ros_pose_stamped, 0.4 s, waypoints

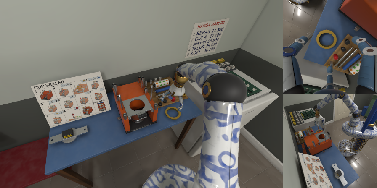R 584 139 922, 2 3 -100, 76 65 3, 126, tips 0 -71 147, 62 36 147, -62 36 146. Base. Camera 17 176 1540, 66 21 -72, 31 -95 0
pose: {position: {x: 0.5839, y: 0.1391, z: 0.9219}, orientation: {x: 0.420, y: 0.908, z: 0.016, w: 0.003}}
gripper: {position: 0.1264}
thumb: {thumb_x: 0.0000, thumb_y: -0.0710, thumb_z: 0.1469}
index: {index_x: 0.0615, index_y: 0.0358, index_z: 0.1469}
middle: {middle_x: -0.0617, middle_y: 0.0359, middle_z: 0.1462}
base: {forward: 0.0000, left: 0.0000, turn_left: 0.000}

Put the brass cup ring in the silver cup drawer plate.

pose: {position: {x: 0.6014, y: 0.1183, z: 0.8157}, orientation: {x: 0.419, y: 0.908, z: 0.000, w: 0.000}}
gripper: {position: 0.1269}
thumb: {thumb_x: 0.0000, thumb_y: -0.0712, thumb_z: 0.1468}
index: {index_x: 0.0624, index_y: 0.0361, index_z: 0.1464}
middle: {middle_x: -0.0617, middle_y: 0.0359, middle_z: 0.1461}
